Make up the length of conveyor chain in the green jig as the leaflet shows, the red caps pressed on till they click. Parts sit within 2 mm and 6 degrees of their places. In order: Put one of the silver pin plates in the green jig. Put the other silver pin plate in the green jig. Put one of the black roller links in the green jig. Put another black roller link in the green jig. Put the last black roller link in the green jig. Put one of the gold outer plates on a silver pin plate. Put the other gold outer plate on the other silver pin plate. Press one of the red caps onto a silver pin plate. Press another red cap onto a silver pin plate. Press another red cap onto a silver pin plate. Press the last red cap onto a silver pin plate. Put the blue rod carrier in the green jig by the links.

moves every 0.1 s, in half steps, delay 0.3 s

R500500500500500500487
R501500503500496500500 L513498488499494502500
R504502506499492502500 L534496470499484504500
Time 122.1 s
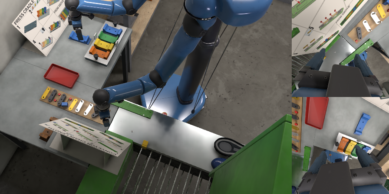C563 R413828522500600500483500599094e487792542 L457836392500600500483500599094e523801430

R509504510499482502500 L549492458496478505500
R513506516499472502500 L557490455495476507500
R513506522501468503500 L563490455495474507500
R514508524501466503500 L565490456495474507500
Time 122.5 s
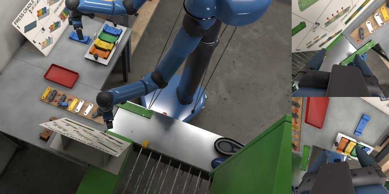C563 R413828523499600500478500598088e487792542 L461836387498600499475501597094e526802429

R515510523499464502500 L569488457493472506500
R515510523499464502500 L575488459493470506500
R515510523502464501500 L579486465493470508500
R515510523502464501500 L582482468493468508500
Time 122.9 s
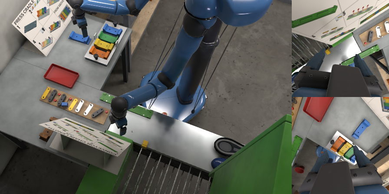C563 R416830527498600499454499589081e491795544 L476834377493600495456502590094e534804429

R515508523502464501500 L582482473493468506500
R517508523502464501500 L583482477493468506500
R515510523502464501500 L583480482492468505500
R515510523501464498500 L583478488492468505500
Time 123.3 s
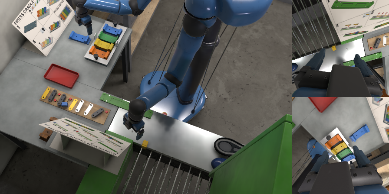C563 R419832533497600499431498572081e495798547 L494830369489599487435503576094e544807433

R515510523501464498500 L581478494492470505500
R514510524502464501500 L580478497492470505500
R514510524502464501500 L576476502493470506500
R515508523501464498500 L574476508494470504500
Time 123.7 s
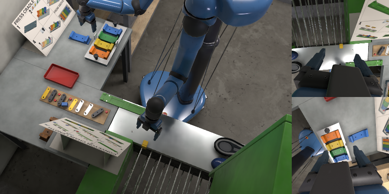C563 R423834538498600499413498550081e499800549 L512825366488597479419503558094e551809438

R515508523501464498500 L569478510492472504500
R515510523503464499500 L562478510492474504500
R515510523503464499500 L557476512492476504500
R515508523501466498500 L551478517495478502500
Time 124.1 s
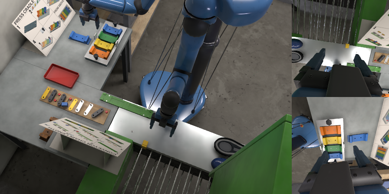C563 R426836543498600499403498524081e503802551 L529820367489595471407501538094e556810445

R515510523500466500500 L536486513496484500500
R516510521500466500500 L515494506
R513508517501472498500
R509504512501480498500
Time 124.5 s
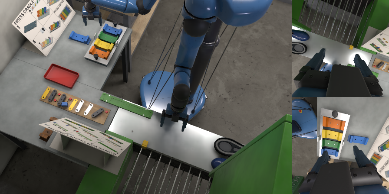C563 R429839548499600500400499496081e506803553 L541815370492593464402500521094e559810452

R504502506501488498500
hold
hold
hold
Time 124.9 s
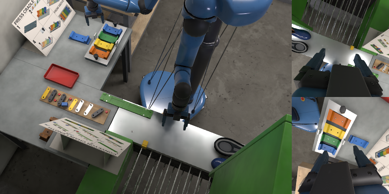C563 R432840551500600500403500477081e509804554 L542815371493593463402500520094e559810454

B501500503
B502499511
B504499521
B506498532
B508498542
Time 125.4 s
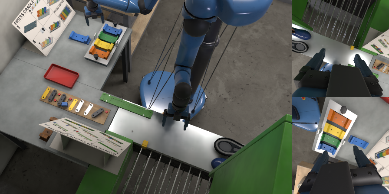C563 R431840551500600500403500475081e508804554 L543815370493593463402500519094e559810454

B509497550
B511497558
B512497565
B513497570
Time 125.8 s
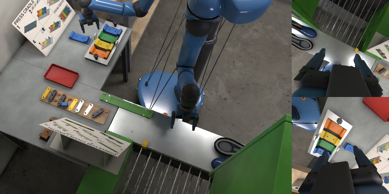C563 R424840535500600500406500465081e501804549 L555815369498593463400501508094e561810453

B514496574
B514496576
B514497577
B514497576
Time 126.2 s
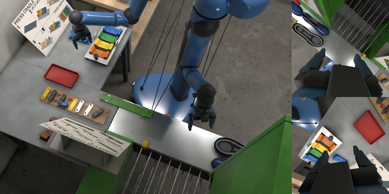C563 R415840505500600500416500446081e489804535 L578815369505593463401500487094e566810453

L503500499 B514496574
B513496570
B512497565
B511497558
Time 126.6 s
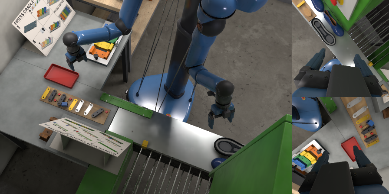C563 R413840470500600500431500428081e478804515 L603815375514593465407500464094e572810454

B510497551
B508498541
B506499531
B504499521
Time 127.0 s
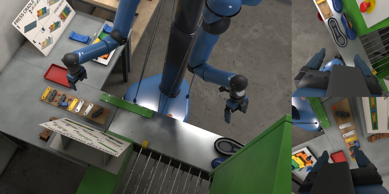C563 R418840440500600500446500416081e472804497 L622815385520593469415500447094e577810456

B502499511
hold
hold
hold
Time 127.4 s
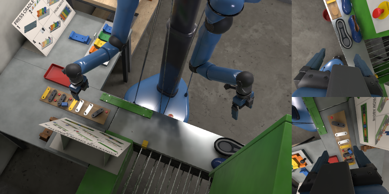C563 R422840428500600500453500411081e470804487 L630815390523593471420500440094e579810458

hold
hold
hold
R500508500e500508500 L500508500e500508500
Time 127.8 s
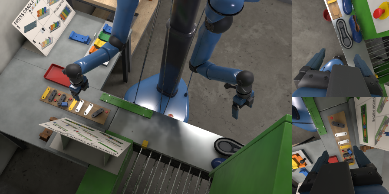C563 R422840428500600500454500411081e470804487 L630815390523593471420500440094e579810458

R500522500e500522500 L500520500e500522500
R499534502e500534500 L499534502e500534500
R500544500e502540501 L500544500e497540503
R500550500e501542503 L500550500e495540507
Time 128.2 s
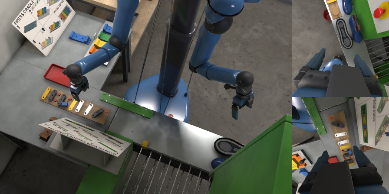C563 R422842428500600500454500411081e470805487 L630817390523593471420500440094e579810458

R500544500e502540501 L500544500e497540503
R500542500e500540500 L500542500e499540502
R500540500e500540500 L500540500e500540500
R500538500e500540500 L500538500e500540500
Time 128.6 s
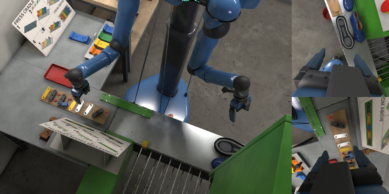C563 R422852428500600500454500411081e470813487 L630827390523593471420501440094e578819459

R500536500e500540500 L500536500e501540498
R500536500e500540500 L502536501e501540498
R500538500e500540500 L502538501e501540498
R500538500e500540500 L500538500e500540500
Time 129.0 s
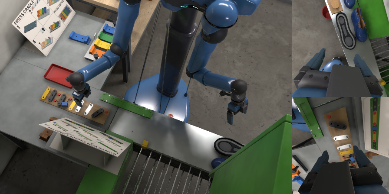C563 R422861428500600500454500411081e471822487 L630836390523593471420500440094e578827459

R500540500e500540500 L500540500e500540500
R500534500e498540499 L500534500e503540497
R500522500e499536497 L500522500e507536492
R500508500 L500508500e505520493
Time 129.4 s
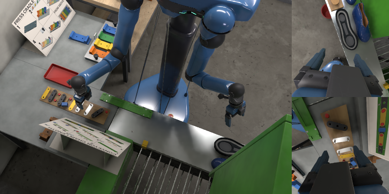C563 R422870428500600500454500411081e470831487 L630845390523593471420500440094e578836459

hold
hold
hold
hold
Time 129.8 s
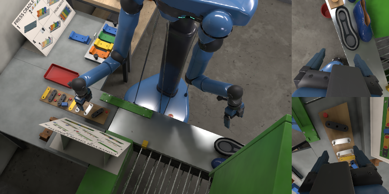C563 R422874428500600500454500411081e470838487 L630848390523593471420501440094e579844457

R503510499
R504522495
R505536491500502500500
R506546489
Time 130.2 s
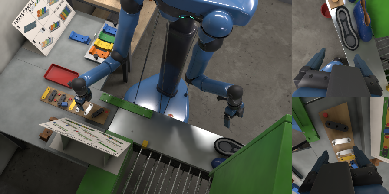C563 R422874428500600500454500411081e470838487 L630849390523593471420500440094e579843458

R505550493500502500500
R501548496
R501536498
R500524500
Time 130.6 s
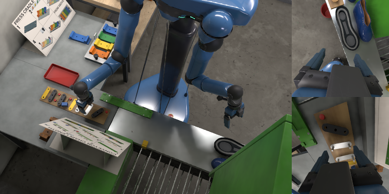C563 R423883426500600500453500412081e471839487 L630849390523593471420500440094e579843458

R500512500
hold
hold
R500500500500500500460
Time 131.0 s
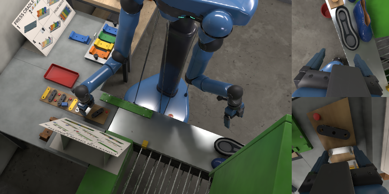C563 R423890425500600500452500412081e472839488 L630849390523593471420500440094e579843458

R500500500500500500460
R500500500500500500460
hold
R499500502500500500460
R499498502500500500490
R500498500499500502490
R500500500499500502490
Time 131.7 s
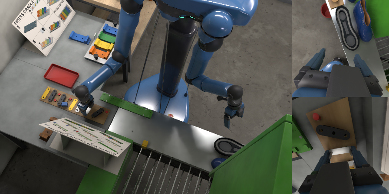C563 R423891425500600500452500412069e472839488 L630849390523593471420500440094e579843458

R502500501500500500500
hold
hold
hold
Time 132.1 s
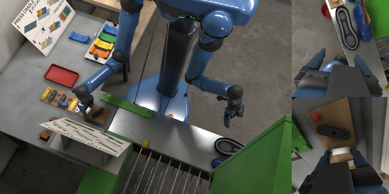C563 R423890425500600500452500412069e472839488 L630849390523593471420500440094e579843458

hold
R500482500
R500464500
R506446500500504500500
R517438500500510500500
R536456500498522499500
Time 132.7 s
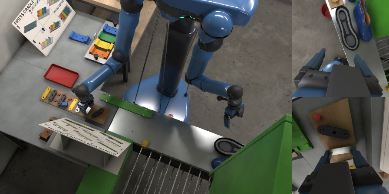C563 R423888425500600500452500412069e472839488 L630849390523593471420501440094e579843458

R555484501498532499500
R563496502498534499500
R563498502498534499500
R563500502496536499500
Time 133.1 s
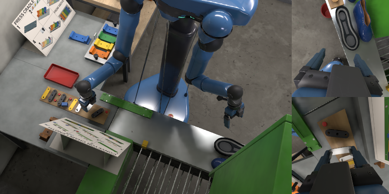C563 R429878426499600499441499419069e473839488 L630849390523593471420501440094e579843458

R561500501496536499500
R561500501497536497500
R563500502497536497500
R561500501498536499500
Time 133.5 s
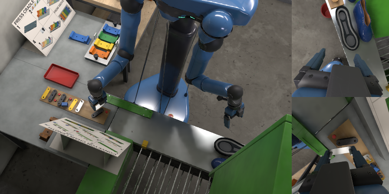C563 R443877426499600497422497438069e480841494 L630849390523593471420501440094e579843458

R561500503498536499500
R563498502497536497500
R563500502497536497500
R561500501497536497500
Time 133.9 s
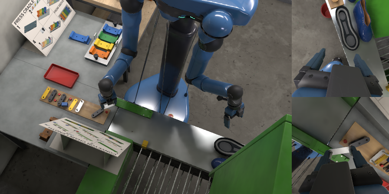C563 R457877426498600495407497462069e485843499 L630849390523593471420501440094e579843458

R561498501497536497500
R563498504497536497500
R563500504497536497500
R561500501497536497500
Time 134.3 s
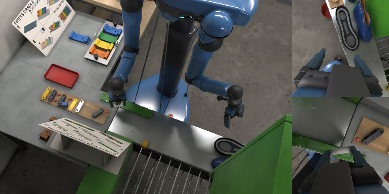C563 R471877427499600493401498490069e488843504 L630849390523593471420501440094e579843458

R561502501498536495500
R561510501496534494500
R557518502497532497500
R538528501499522497500
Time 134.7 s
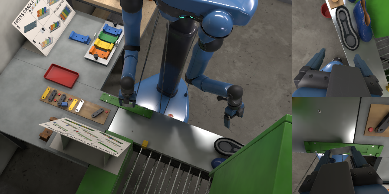C563 R485877427498600492402500518069e490844508 L630849390523593471420501440094e579843458

R516532502499510497500
R504520501
R500506500
hold
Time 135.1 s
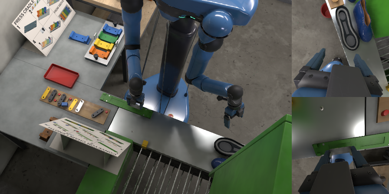C563 R495882428499600490407502537069e490844510 L630849390523593471420500440094e579843458

hold
hold
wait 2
R500508496
R498518493
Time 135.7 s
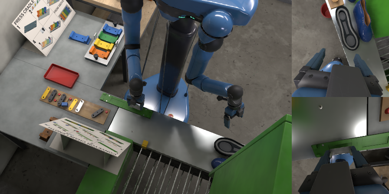C563 R495884428499599490407503537069e490844511 L630849390523593471420500440094e579843458

R500522496
R501520498
R500512500
R500506500
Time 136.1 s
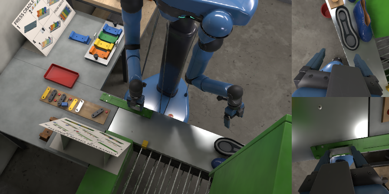C563 R495887427499599490407503537069e490844511 L630849390523593471420500440094e579843458

R499504502
R496502505
hold
R497502503502500501500
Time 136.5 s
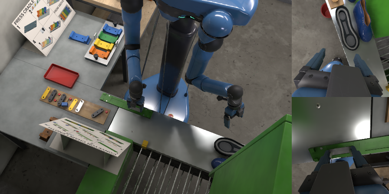C563 R495890426499599490407503537069e490844511 L630849390523593471420500440094e579843458

R497502503508500501500
R499504502513502499500
R499504502513502499500
R500502500511500500500
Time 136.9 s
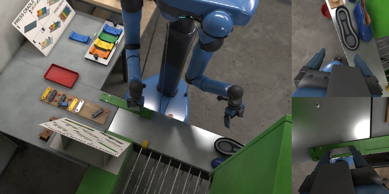C563 R495890427499600491407502537069e490844512 L630849390523593471420500440094e579843458

hold
hold
R499502502500500500512
hold
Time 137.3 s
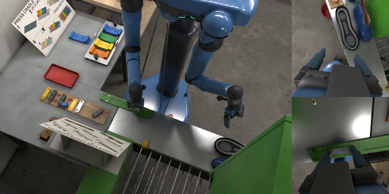C563 R495890427500600500407500538069e490843506 L630849390523593471420501440094e579843458

hold
hold
hold
hold
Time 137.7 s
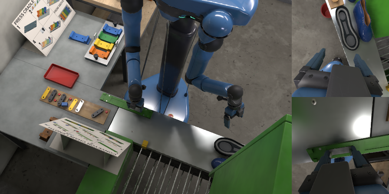C563 R495890427500600500407500538075e490843506 L630849390523593471420500440094e579843458

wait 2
R498484499
R498466499
R494450500500504500500
R483442500498510499500
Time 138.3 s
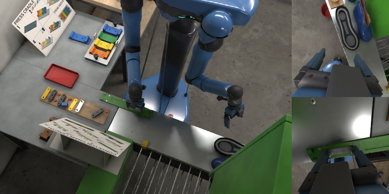C563 R495890427500600500407500538081e490843506 L630849390523593471420500440094e579843458

R461456501496520500500
R444476503496530500500
R435490504498534499500
R433498503500534500500
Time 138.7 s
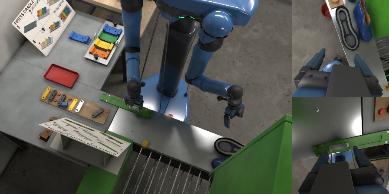C563 R492879427500600498410501543081e490843505 L630849390523593471420500440094e579843458

R434500501500534500500
R435500502500534500500
R433500503502536501500
R433500503502536501500
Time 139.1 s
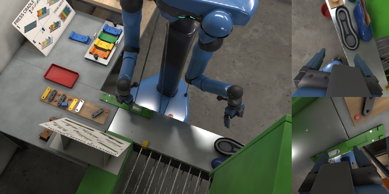C563 R477877427500600497424502565081e489843505 L630849390523593471420500440094e579843458

R433498503500534500500
R435500504500534500500
R435500504502536501500
R433498503502536501500
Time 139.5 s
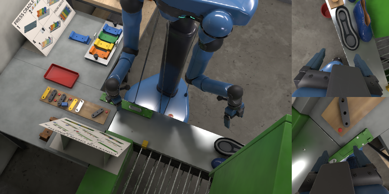C563 R462877428500600497444502583081e487843502 L630849390523593471420500440094e579843458

R435500504502534501500
R435500504502534501500
R435498504502534501500
R435498502503534499500
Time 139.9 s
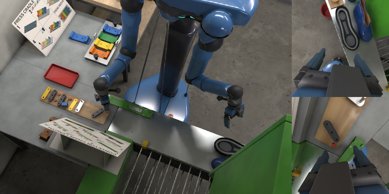C563 R447877429500600498469502595081e483842498 L630849390523593471420500440094e579843458

R435500502503534499500
R433500503500534500500
R433500503499534502500
R435500504499534502500
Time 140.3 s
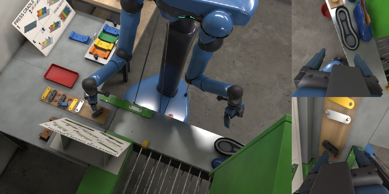C563 R433877429501600500495500600081e478841493 L630849390523593471420500440094e579843458

R435502502499534502500
R439506503500532500500
R456512503500524500500
R474518501499514502500
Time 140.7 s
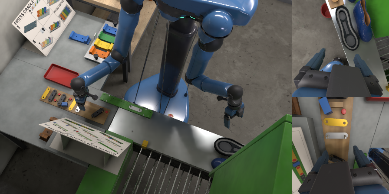C563 R418877430500600500522500598081e470839488 L630849390523593471420500440094e579843458

R489512500
R498502499500502500500
hold
R500500500
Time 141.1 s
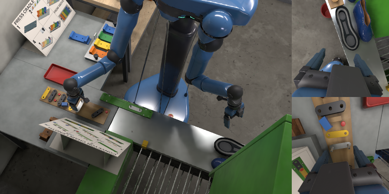C563 R409881430500600500537500593081e465837486 L630849390523593471420501440094e579843458

hold
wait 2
R500514500
R500530500502498501500
R500534500
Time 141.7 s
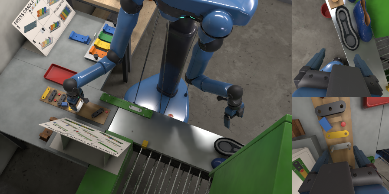C563 R409881430500600500538500593081e465836486 L630849390523593471420501440094e579843458

R500530500
R500518500
hold
hold
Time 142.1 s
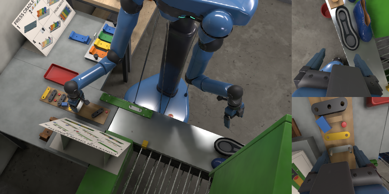C563 R409887430500600501537499593081e465837486 L630849390523593471420500440094e579843458

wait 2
R500500500500500500460
R500500500500500500460
R500500500500500500460
R502498501500500500460
R502498501500500500490
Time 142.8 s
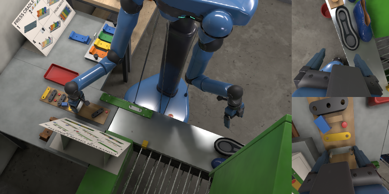C563 R409888430500600501537499593081e465837486 L630849390523593471420500440094e579843458

R500500500499500502490
R499500502500500500490
hold
hold
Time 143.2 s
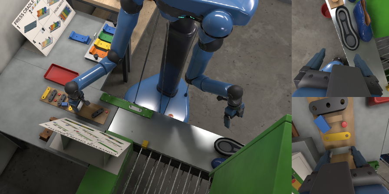C563 R409888430500600501537499593069e465837486 L630849390523593471420501440094e579843458

hold
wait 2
R500482500
R503466499497498501500
R513456500497490501500
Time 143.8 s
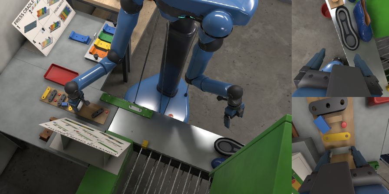C563 R409888430500600501537499593069e465837486 L630849390523593471420501440094e579843458

R526452505500480500500
R537466505500472500500
R543484505498468499500
R545494506498466499500
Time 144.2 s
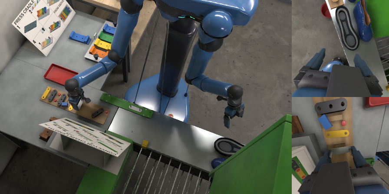C563 R411881430499600499532501595069e466837487 L630849390523593471420501440094e579843458

R545498506497464501500
R544500508497464501500
R544500508498466499500
R545500506498466499500
